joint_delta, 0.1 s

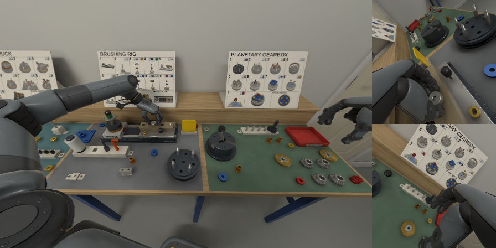R joints 83 117 -67 130 99 -58 28, 500 -340 1144, 0 0 -100, 99 17 0, 62, tips 17 7 124, 27 86 125, 6 86 125, -13 40 67. L joints 64 82 -65 89 128 -65 -65, 578 328 951, 0 1 -100, -23 97 1, 26, tips 17 -25 124, 25 -66 125, 6 -68 125, -13 -42 57. Torso joints 639. Base. Head 15 42. Camera 131 22 1401, 72 19 -67, 26 -97 0

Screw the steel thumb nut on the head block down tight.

R499499500499499500500501t500500500i500500500m500500500r500500500 L491581466636402685785511t500506500i501493500m500496500r500501505 B500500500
